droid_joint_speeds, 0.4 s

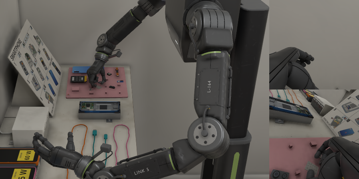R joints 8 65 -50 59 145 -47 -95, 339 -451 15, -12 21 -97, 77 64 4, 16, tips 14 19 91, 14 60 92, 5 36 63, -8 34 56, -18 32 50. L joints 6 48 -31 78 19 47 114, 510 270 249, 30 -94 17, -91 -34 -23, 81, tips 13 10 103, 18 -89 104, 3 -89 105, -11 -90 102, -24 -88 86. Torso joints 879. Base. Camera 450 1328 971, -13 -87 -48, -99 14 3

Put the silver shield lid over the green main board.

[-0.06, -0.09, 0.17, -0.08, -0.15, -0.06, 0.02, 0.80, 0.000, 0.000, 0.000, 0.000, 0.000, 0.000, 0.000, 0.000, 0.000, 0.000, 0.000, 0.000, 0.000, 0.000, 0.000, 0.00, 0.00, 0.00, 0.00, 0.00, 0.00, 0.00, 0.00, 0.000, 0.000, 0.000, 0.000, 0.000, 0.000, 0.000, 0.000, 0.000, 0.000, 0.000, 0.000, 0.000, 0.000, 0.000, 0.001, 0.000, 0.000, 0.000]
